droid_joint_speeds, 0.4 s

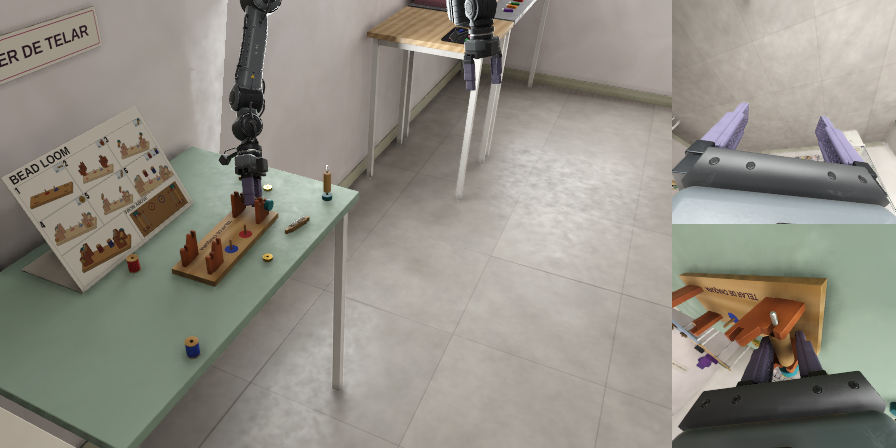R joints 26 59 -89 40 10 3 48, 409 -721 55, 58 -27 -77, -44 69 -58, 33. L joints 29 -9 -41 81 27 -96 16, 556 -41 301, 28 -2 -96, -2 100 -3, 94. Torso joints 775. Base. Camera 1692 -1334 952, -68 47 -57, 56 83 1

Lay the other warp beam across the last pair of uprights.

[0.01, 0.37, 0.00, 0.67, -0.04, -0.30, -0.06, 0.47, 0.00, 0.00, 0.00, 0.00, 0.00, 0.00, 0.00, 0.00, 0.000, 0.000, 0.000, 0.000]
